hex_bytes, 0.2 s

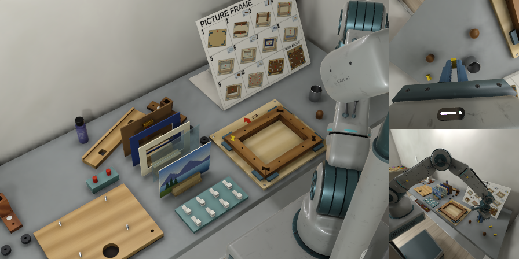R 460 1144 1255, 0 100 1, -100 0 -7, 11. Base. Camera 1224, 0 73 68, 100 0 0

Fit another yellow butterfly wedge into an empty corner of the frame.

9C091474880480C885FFF800800800
